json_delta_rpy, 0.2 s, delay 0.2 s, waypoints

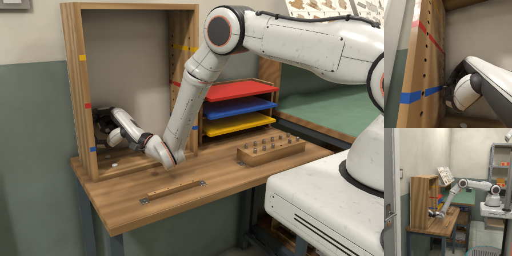R 818 345 105, 61 71 -35, 61 -14 78, 0, tips 23 54 154, 26 79 157, 9 63 90, -15 61 80, -31 59 73. Base. Camera -181 561 480, 80 -49 -35, -52 -85 0

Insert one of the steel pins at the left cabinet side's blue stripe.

{"arm": {"position": {"x": -1.3, "y": 13.5, "z": -0.5}, "rotation": {"roll": 0.4, "pitch": 0.1, "yaw": -0.2}, "thumb": {"thumb_x": 5.0, "thumb_y": 25.8, "thumb_z": -14.9}, "index": {"index_x": 4.9, "index_y": -25.2, "index_z": -17.0}, "middle": {"middle_x": 0.0, "middle_y": 1.0, "middle_z": -1.0}, "ring": {"ring_x": -0.4, "ring_y": 0.5, "ring_z": -0.6}, "little": {"little_x": 0.7, "little_y": -0.1, "little_z": 0.0}}, "base": {"forward": -0.3, "left": -0.2, "turn_left": 0.0}}
